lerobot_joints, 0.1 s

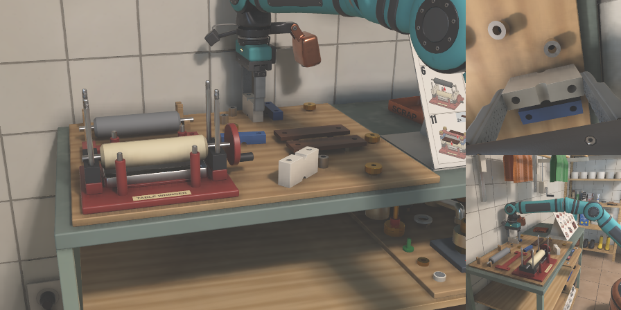R joints -7 43 53 0 84 103, 1045 121 810, 0 0 -100, 99 -10 0, 83. Camera -106 592 1149, 88 -32 -35, -35 -94 -1
{"j1.pos": -7.0, "j2.pos": 42.7, "j3.pos": 52.6, "j4.pos": 0.0, "j5.pos": 84.1, "j6.pos": 102.9, "grip.pos": 76}

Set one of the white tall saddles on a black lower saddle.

{"j1.pos": -7.1, "j2.pos": 42.7, "j3.pos": 51.9, "j4.pos": 0.0, "j5.pos": 84.8, "j6.pos": 102.9, "grip.pos": 72}
